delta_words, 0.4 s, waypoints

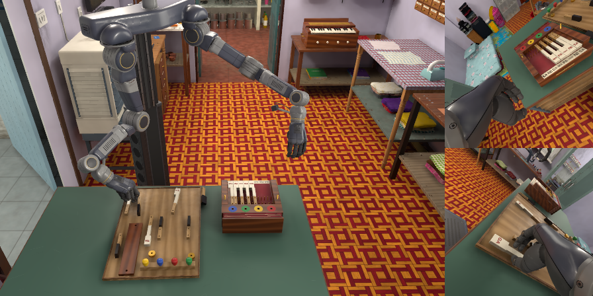R -397 1037 1135, 7 100 0, 100 -7 3, 15, tips 15 32 124, 23 62 125, 7 62 126, -10 40 66, -21 39 60. L 292 899 1283, -7 99 12, 3 -12 99, 20, tips 15 -29 124, 21 -64 125, 4 -64 126, -12 -65 122, -28 -67 109. Base. Camera 1890, 0 56 83, 100 0 0

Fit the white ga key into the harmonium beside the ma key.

R right 4 down 4 ccw 1 close 1t500499500i500500500m500500500r500500500l500500500 L right 0 tipaway 0 close 1t500499500i500500500m500499499r500500500l500500500 B500499500
